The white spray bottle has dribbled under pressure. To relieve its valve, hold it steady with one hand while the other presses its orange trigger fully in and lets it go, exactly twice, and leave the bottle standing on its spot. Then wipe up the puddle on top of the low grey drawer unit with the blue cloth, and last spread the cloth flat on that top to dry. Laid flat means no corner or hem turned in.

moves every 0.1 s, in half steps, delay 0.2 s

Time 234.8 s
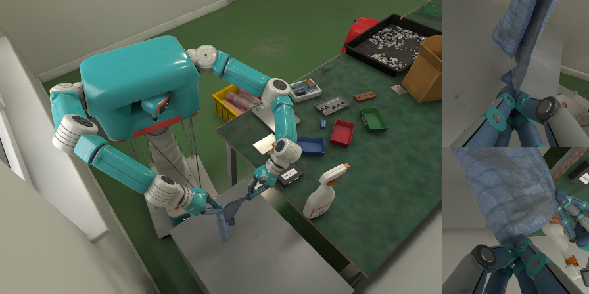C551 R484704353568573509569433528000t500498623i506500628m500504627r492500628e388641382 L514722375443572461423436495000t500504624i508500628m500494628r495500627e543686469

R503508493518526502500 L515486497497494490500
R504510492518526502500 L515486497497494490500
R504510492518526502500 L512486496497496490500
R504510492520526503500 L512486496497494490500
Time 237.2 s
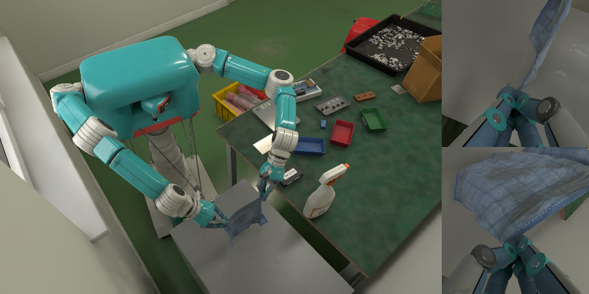C551 R489714347567575499562444446000t500498623i506500628m500504627r492500628e398648387 L524714370470581450410458487000t500504624i508500628m500494628r495500627e545677469

hold
hold
hold
hold
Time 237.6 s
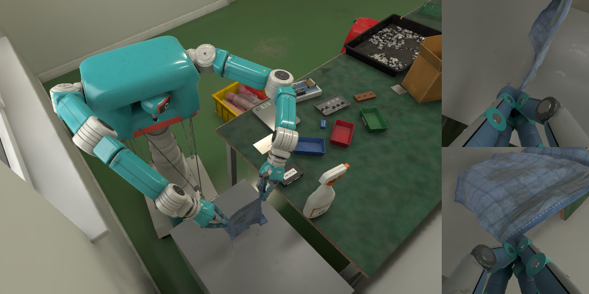C551 R489714347567575499563444446000t500498623i506500628m500504627r492500628e398648387 L524714370470581450410458487000t500504624i508500628m500494628r495500627e545677469

hold
hold
hold
hold
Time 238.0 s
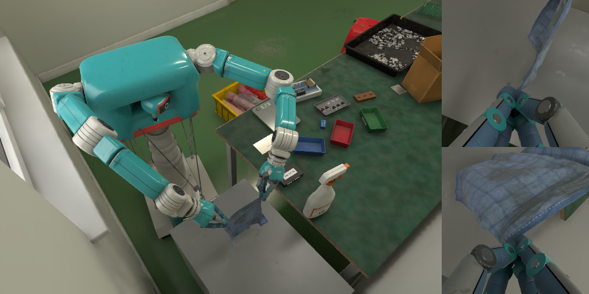C551 R489714347567575499562444446000t500498623i506500628m500504627r492500628e398648387 L524714370470581450410458487000t500504624i508500628m500494628r495500627e545677469

hold
hold
hold
hold
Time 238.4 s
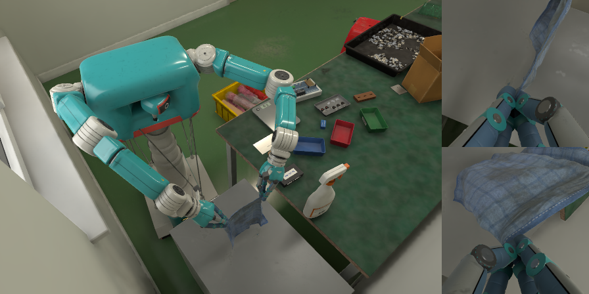C551 R489714347567575499562444446000t500498623i506500628m500504627r492500628e398648387 L524714370470581450410458487000t500504624i508500628m500494628r495500627e545677469

hold
hold
hold
hold
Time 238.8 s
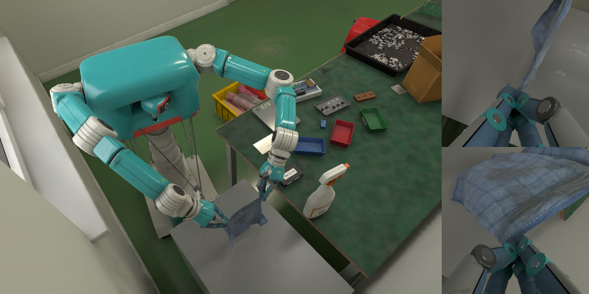C551 R489714347566575499563444446000t500498623i506500628m500504627r492500628e398648387 L524714370470581450410458487000t500504624i508500628m500494628r495500627e545677469

hold
hold
hold
hold
